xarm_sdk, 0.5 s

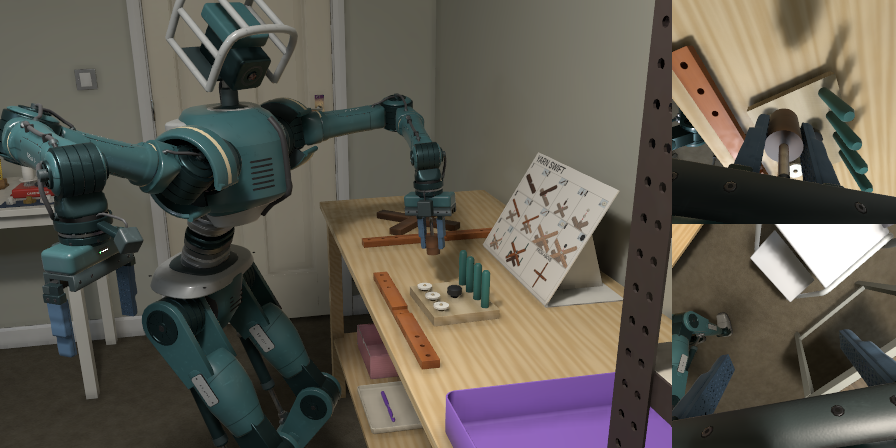R 196 -670 275, 0 0 -100, 0 -100 0, 110. L 445 173 125, 9 -1 -100, 99 -7 9, 31. Base. Camera 781 -1296 659, -35 89 -31, 93 36 -3
right.set_servo_cartesian([196.3, -669.7, 274.7, -179.9, 0.0, 0.0])
right.set_gripper_position(850)
left.set_servo_cartesian([444.9, 173.4, 125.3, 175.0, 0.2, 85.9])
left.set_gripper_position(240)
base.move(0.0, 0.0, 0.0)

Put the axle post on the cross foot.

right.set_servo_cartesian([196.3, -669.7, 274.8, -180.0, 0.0, 0.0])
left.set_servo_cartesian([379.2, 304.7, 121.1, 173.8, 1.1, 108.8])
left.set_gripper_position(0)
